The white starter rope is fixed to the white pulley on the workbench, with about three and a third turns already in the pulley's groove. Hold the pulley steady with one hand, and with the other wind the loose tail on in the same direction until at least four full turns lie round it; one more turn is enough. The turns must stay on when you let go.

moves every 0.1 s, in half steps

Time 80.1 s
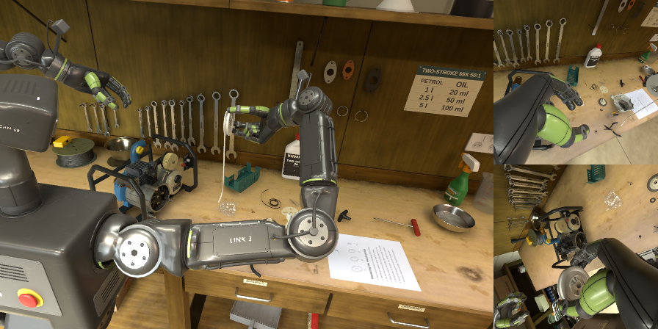C530 R499570432401502511508582556058t515508624i524578625m506584626r490543556l478541551e539595352 L423566437571565473475489404032t515476625i523430626m506430625r490460566l479461560e311549401

R582542463500514497500
R584542461500516497500
R584540461500516497500
R584540461500514497500
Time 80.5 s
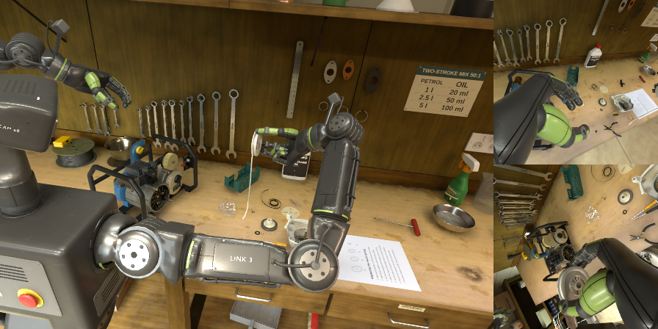C530 R518581424403504523516582555058t515508624i524578625m506584626r490543556l478541551e540606344 L423566437571565473475489404032t515476625i523430626m506430625r490460566l479461560e310549401

R582540463500514497500
R582542463500514497500e497528478
R582542463500516497500e497518478
R582540463497516498500e495518484
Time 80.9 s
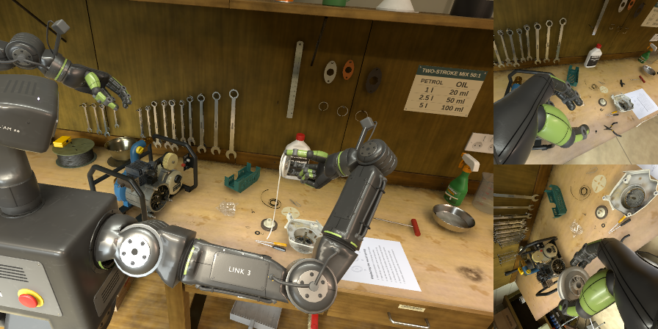C530 R538591417406505534523582552058t515508624i524578625m506584626r490543556l478541551e539613339 L423566437571565473475489404032t515476625i523430626m506430625r490460566l479461560e310549401

R581540461500516497500
R582540463500514497500
R584542464500514497500
R581540464500516497500
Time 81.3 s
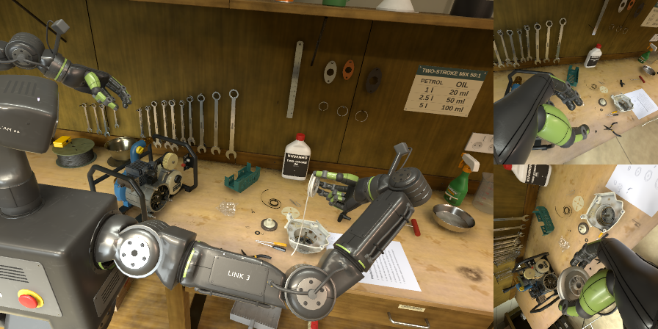C530 R557601409411506544530582548058t515508624i524578625m506584626r490543556l478541551e538615338 L423566437571565473475489404032t515476625i523430626m506430625r490460566l479461560e310550401

R581540464500516497500
R581542464498516496500
R577546463498518496500
R557562466495520494500
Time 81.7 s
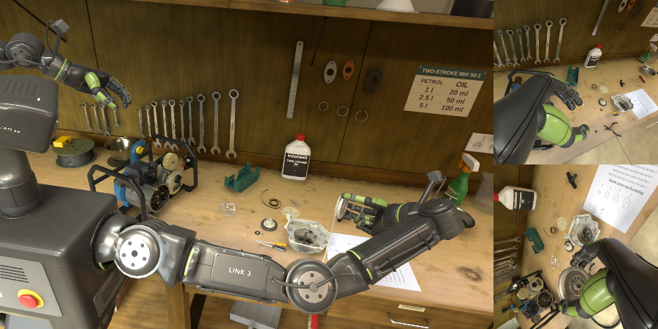C530 R577613401418509557538582542058t515508624i524578625m506584626r490543556l478541551e539613340 L423566437571565473475489404032t515476625i523430626m506430625r490460566l479461560e310550401

R535578471490524490500e492538468
R520588475489526489500e481558450
R510594475487526487500e475564445
R505594481484522485500
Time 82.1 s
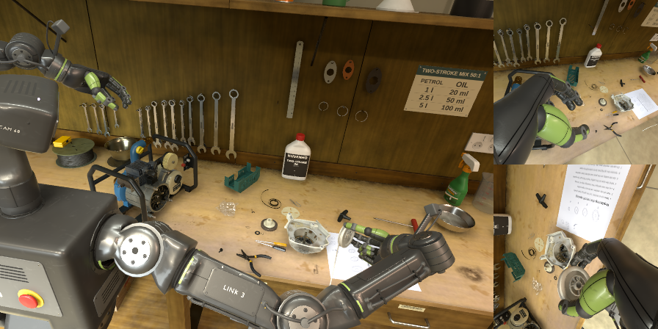C530 R582632396430519568550582528058t515508624i524578625m506584626r490543556l478541551e535625330 L423566437571565473475489404032t515476625i523430626m506430625r490460566l479461560e310550401

R501594488481518482500
R497594498479512481500
R492590507475506480500
R489574514470504479500
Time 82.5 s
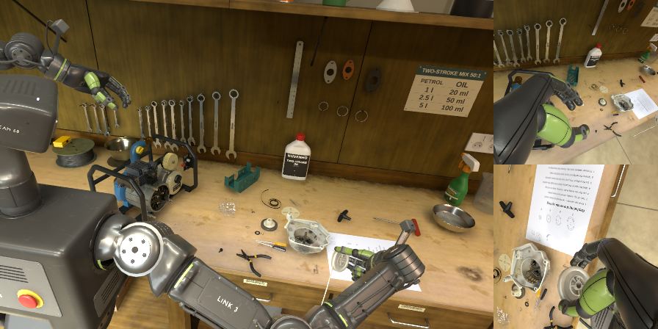C530 R582656396442543569565576507058t515508624i524578625m506584626r490543556l478541551e530633323 L423566437571565474475489404032t515476625i523430626m506430625r490460566l479461560e310550401

R484558521469502478500e497494488
R480550522470500479500e502486491
R479546524470500479500
R480540525470500479500
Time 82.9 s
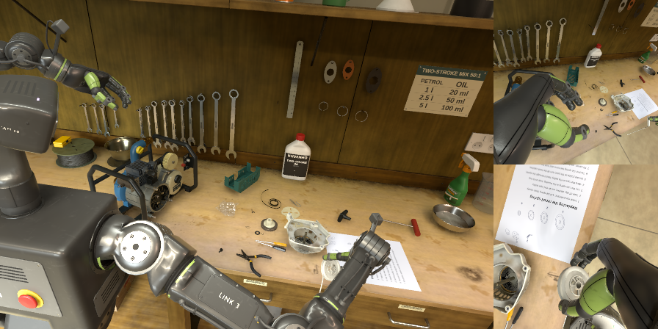C530 R579668400451567556576564490058t515508624i524578625m506584626r490543556l478541551e530631321 L423566437571565474475489404032t515476625i523430626m506430625r490460566l479461560e310550401

R482532524470500479500
R482526524472500478500e511488519
R480522525470500477500e513490528
R480518525469500478500e518474532
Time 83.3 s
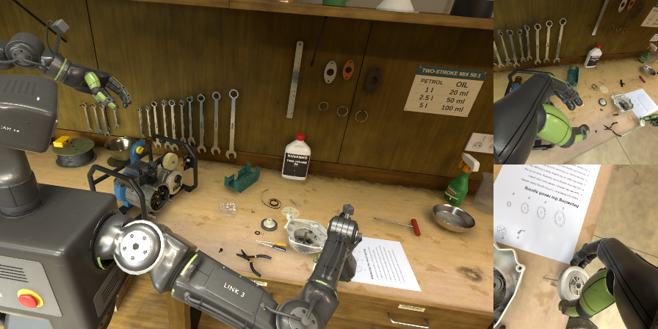C530 R576676405463585538585547477058t515508624i524578625m506584626r490543556l478541551e533628326 L423566437571565474475489404032t515476625i523430626m506430625r490460566l479461560e310549401

R483516522470500479500e521460534
R482516519470500479500e520458539
R482514519470500479500e521460552
R484510521474500482500e518458555
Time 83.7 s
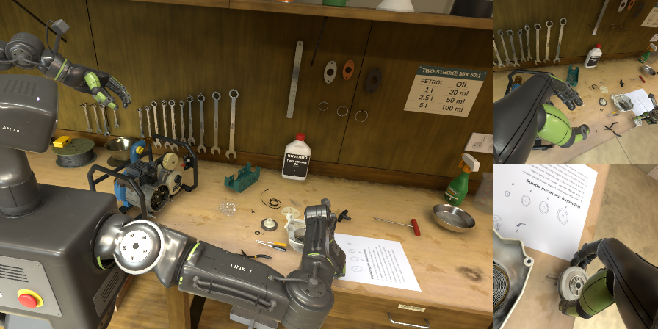C530 R573680410477596517591527469058t515508624i524578625m506584626r490543556l478541551e537619335 L423566437571565474475489404032t515476625i523430626m506430625r490460566l479461560e310549401

R486510517475500483500
R489508514479500484500
R489508511483500486500
R488508509485500491500
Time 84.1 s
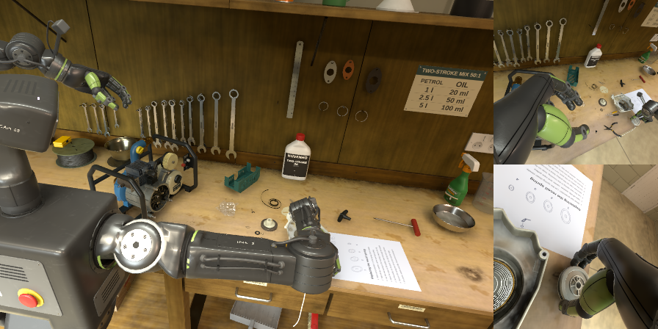C530 R571683413488599502593512466058t515508624i524578625m506584626r490543556l478541551e540608347 L423566437571565474475489404032t515476625i523430626m506430625r490460566l479461560e310549401

R491506508486502492500
R492504507491500493500
R494502505494500495500e497474530
Re497480523
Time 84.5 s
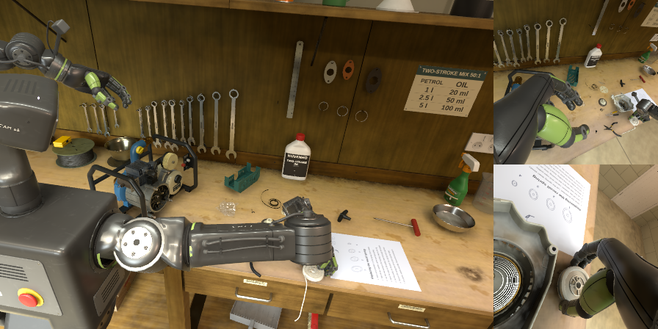C530 R570685414492600495593505465058t515508624i524578625m506584626r490543556l478541551e540601357 L423566437571565473475489404032t515476625i523430626m506430625r490460566l479461560e310549401

R498498499
R497498498
hold
hold
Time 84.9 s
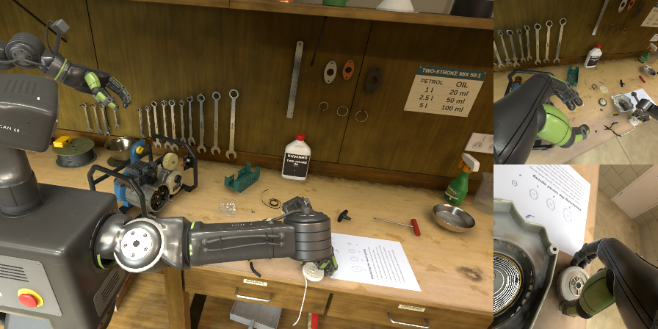C530 R570685414492600495593505464058t515508624i524578625m506584626r490543556l478541551e539600358 L423566437571565473475489404032t515476625i523430626m506430625r490460566l479461560e310549401

hold
R498498499
hold
R498498499
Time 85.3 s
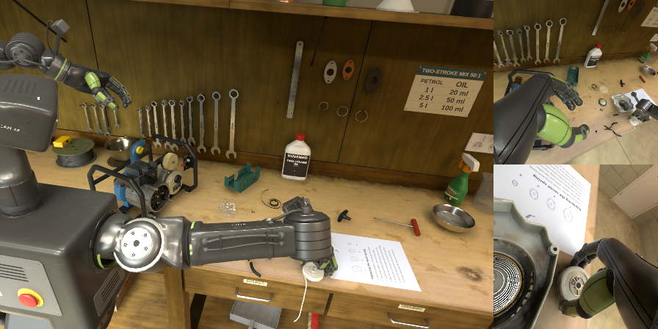C530 R570685414492600495593505464058t515508624i524578625m506584626r490543556l478541551e539600358 L423566437571565473475489404032t515476625i523430626m506430625r490460566l479461560e310549401

R498500499
hold
R497496498
hold
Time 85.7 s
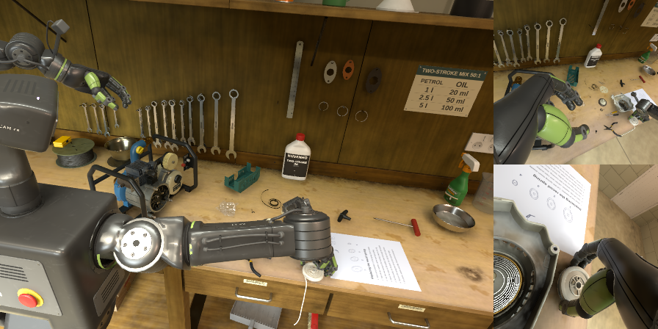C530 R570685414492600495593505464058t515508624i524578625m506584626r490543556l478541551e539600358 L423566437571565473475489404032t515476625i523430626m506430625r490460566l479461560e310549401

hold
hold
hold
hold
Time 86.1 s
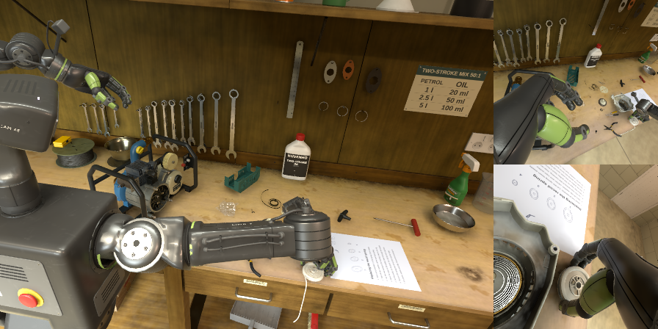C530 R570685414492600495593505464058t515508624i524578625m506584626r490543556l478541551e539600358 L423566437571565473475489404032t515476625i523430626m506430625r490460566l479461560e310549401

hold
hold
hold
hold
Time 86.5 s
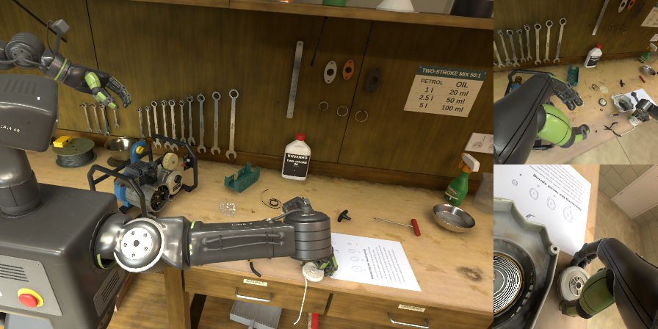C530 R570685414492600495593505464058t515508624i524578625m506584626r490543556l478541551e539600358 L423566437571565473475489404032t515476625i523430626m506430625r490460566l479461560e310549401

hold
hold
hold
hold
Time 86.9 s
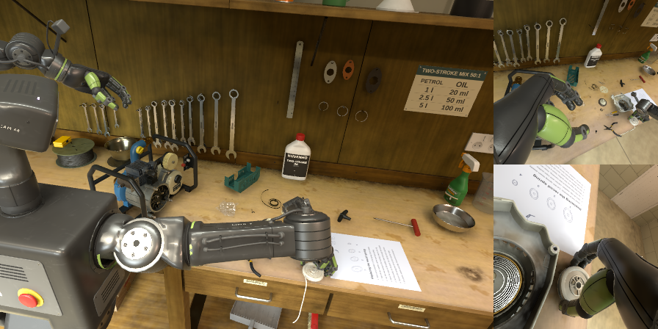C530 R570685414492600495593505464058t515508624i524578625m506584626r490543556l478541551e539600358 L423566437571565473475489404032t515476625i523430626m506430625r490460566l479461560e310549401

hold
hold
hold
hold
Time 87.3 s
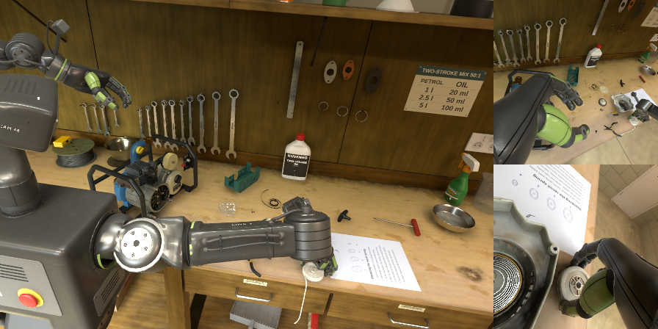C530 R570685414492600495593505464058t515508624i524578625m506584626r490543556l478541551e539600358 L423566437571565473475489404032t515476625i523430626m506430625r490460566l479461560e310549401

hold
hold
hold
hold
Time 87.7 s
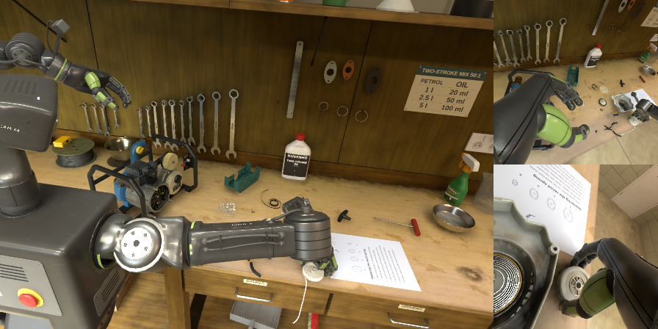C530 R570685414492600495593505464058t515508624i524578625m506584626r490543556l478541551e539600358 L423566437571565473475489404032t515476625i523430626m506430625r490460566l479461560e310549401

hold
hold
hold
hold
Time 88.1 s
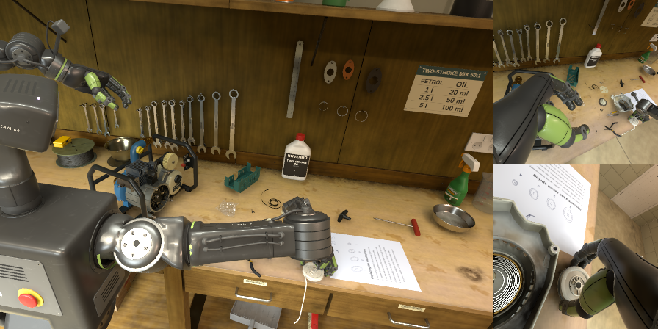C530 R570685414492600495593505464058t515508624i524578625m506584626r490543556l478541551e539600358 L423566437571565473475489404032t515476625i523430626m506430625r490460566l479461560e310549401

hold
hold
hold
hold
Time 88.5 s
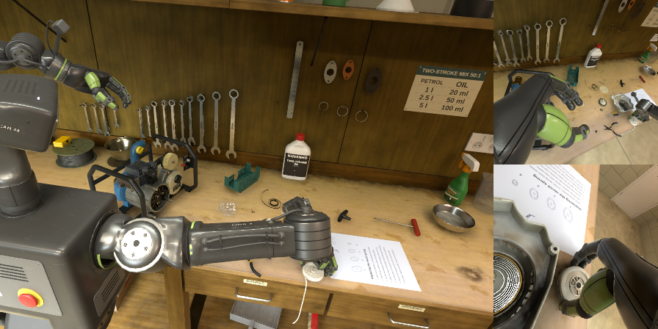C530 R570685414492600495593505464058t515508624i524578625m506584626r490543556l478541551e539600358 L423566437571565473475489404032t515476625i523430626m506430625r490460566l479461560e310549401

hold
hold
hold
hold
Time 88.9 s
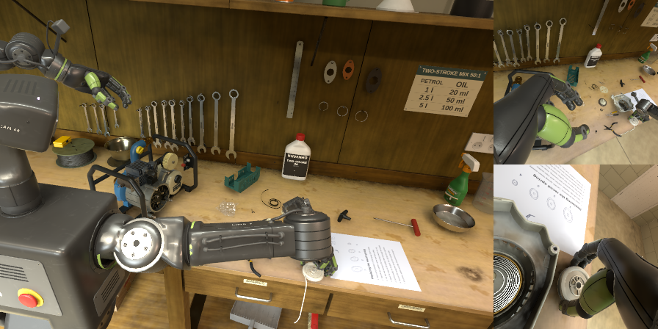C530 R570685414492600495593505464058t515508624i524578625m506584626r490543556l478541551e539600358 L423566437571565473475489404032t515476625i523430626m506430625r490460566l479461560e310549401

hold
hold
hold
hold
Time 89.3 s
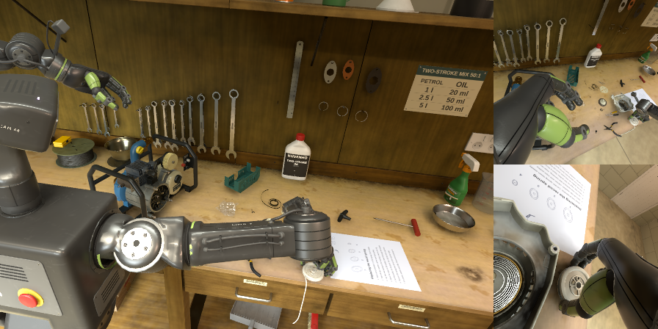C530 R570685414492600495593505464058t515508624i524578625m506584626r490543556l478541551e539600358 L423566437571565473475489404032t515476625i523430626m506430625r490460566l479461560e310549401

hold
hold
Rt501508500i500499500
Rt500507500m500493499r500499501l501500501
Rt500506500i500500501m500494499r500499502l501499502
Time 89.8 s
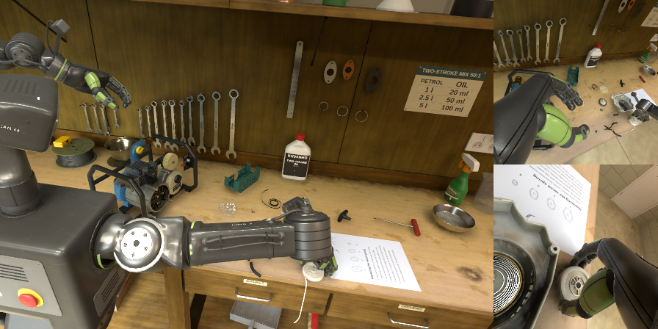C530 R570685414492600495593505464058t515507624i524578625m506584626r490543556l478541551e539600358 L423566437571565473475489404032t515476625i523430626m506430625r490460566l479461560e310549401

Rt500505500r500499503l501499503
Rr500499503
Rt500504500i500501500m501495499
Rt500503500i500502499m501497499r500500502l500500502
